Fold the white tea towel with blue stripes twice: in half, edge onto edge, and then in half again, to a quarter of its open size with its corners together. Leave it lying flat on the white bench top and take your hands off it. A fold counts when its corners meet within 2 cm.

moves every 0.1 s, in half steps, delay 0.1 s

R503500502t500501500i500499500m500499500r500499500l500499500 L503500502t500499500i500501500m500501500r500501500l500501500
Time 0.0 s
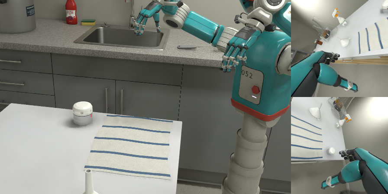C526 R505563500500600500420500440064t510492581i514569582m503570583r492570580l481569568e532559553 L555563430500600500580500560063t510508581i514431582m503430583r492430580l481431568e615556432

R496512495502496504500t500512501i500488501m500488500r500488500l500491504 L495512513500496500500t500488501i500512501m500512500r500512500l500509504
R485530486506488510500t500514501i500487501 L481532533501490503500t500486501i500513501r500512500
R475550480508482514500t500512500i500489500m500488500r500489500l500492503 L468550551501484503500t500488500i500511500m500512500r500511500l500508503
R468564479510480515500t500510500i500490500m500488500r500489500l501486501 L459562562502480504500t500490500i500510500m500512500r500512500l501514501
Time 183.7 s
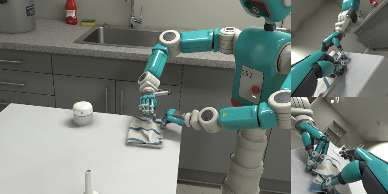C526 R510623471512573432481435427064t510492581i514570582m502570583r492570580l481569568e528586551 L521630472451580533574559468000t508463580i514470582m502470583r491471581l482470572e598595437

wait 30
R503498502490502501500
R503498506479504499500
R504498509477504500500
R504500509478504501500
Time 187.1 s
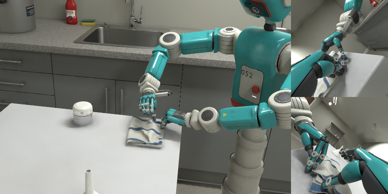C526 R510622472512568427480430432064t510492581i514570582m502570583r492570580l481569568e529589552 L521630472451580533574559468000t508463580i514470582m502470583r491471581l482470572e598595437

R503502506487504502500
R503504502
R504504500
hold
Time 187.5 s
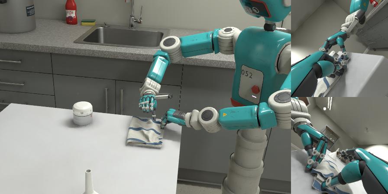C526 R510623473509560421479423439064t510493581i514570582m502570583r492570580l481569568e530593553 L521630472451580533574559468000t508463580i514470582m502470583r491471581l482470572e598595437

R503502499
hold
R504500498
R505500496t499497499
R507500492
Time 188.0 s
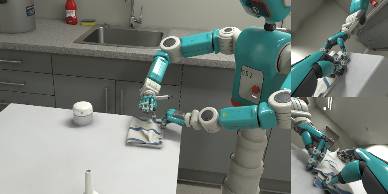C526 R510623473509560421479423439064t511494582i514570582m502570583r492570580l481569568e530593553 L521630472451580533574559468000t508463580i514470582m502470583r491471581l482470572e598595437

R508500491t499496499
R506500490
R506500490t499496498
R506500490t499496498
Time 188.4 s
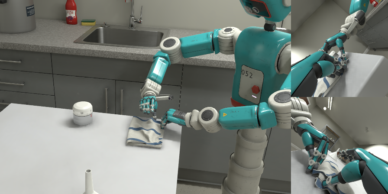C526 R510623471509560421479424439064t510494582i514570582m502570583r492570580l481569568e530593552 L521630472451580533574559468000t508463580i514470582m502470583r491471581l482470572e598595437

R507500492t499495498
R506500494
hold
R505502496t500497499
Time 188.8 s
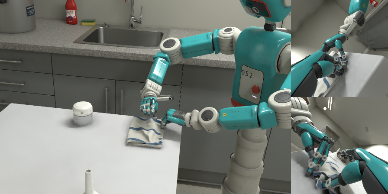C526 R511623470509560421479423439064t510493581i514570582m502570583r492570580l481569568e530594551 L521630472451580533574559468000t508463580i514470582m502470583r491471581l482470572e598595437

Rt500498499
hold
Rt499498499
R504500500t499499500
hold
Rt499500500
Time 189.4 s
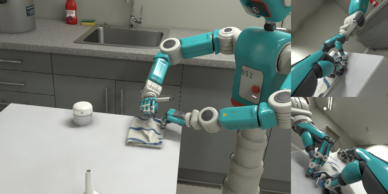C526 R511623469509560421479423439064t510495581i514570582m502570583r492570580l481569568e530594551 L521630472451580533574559468000t508463580i514470582m502470583r491471581l482470572e598595437

hold
Rt499500500
Rt500500501
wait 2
R505500496497500501500t500500499
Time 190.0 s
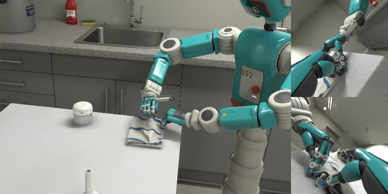C526 R511623469509560421479423439064t510496582i514570582m502570583r492570580l481569568e530594551 L521630472451580533574559468000t508463580i514470582m502470583r491471581l482470572e598595437

R506500494t500499499
R509500493t500498499
R509500493t500497499
R509500493
